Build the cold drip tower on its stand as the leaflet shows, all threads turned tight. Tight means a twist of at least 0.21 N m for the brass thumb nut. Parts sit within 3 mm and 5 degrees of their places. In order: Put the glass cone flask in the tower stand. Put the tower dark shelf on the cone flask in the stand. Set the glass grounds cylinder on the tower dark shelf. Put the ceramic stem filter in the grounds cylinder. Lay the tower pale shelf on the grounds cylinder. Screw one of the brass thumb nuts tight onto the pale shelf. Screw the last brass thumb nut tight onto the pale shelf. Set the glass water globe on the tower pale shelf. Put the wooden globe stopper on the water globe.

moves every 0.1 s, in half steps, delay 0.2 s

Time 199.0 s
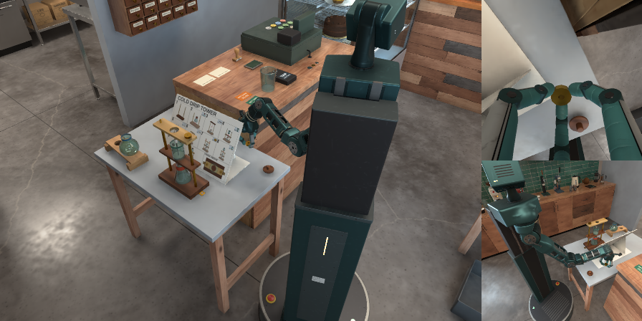C542 R504772590500600505599501483023t500479652i517510652m483510652e557729530

R515404513
R500404521496504499500
R485404529496498499500
R478412533496494501500
R480430527498494501500
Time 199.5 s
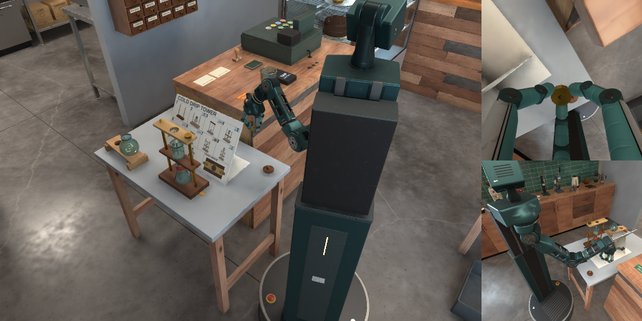C542 R509747590500600502597501476023t500479652i517510652m483510652e555724536

R486450519498496499500
R493474510
R497490503500498500500
hold
hold
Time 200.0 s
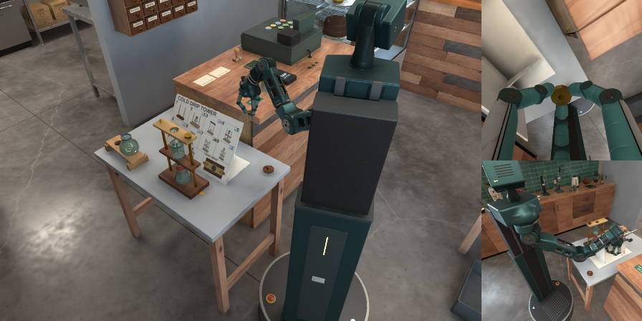C542 R505731596500600500598500480023t500479652i517510652m483510652e550712546

hold
R500492500e501492498
R500476500e501476498
R500460500e500462500
R501448498e499454502
R501446498e499452502
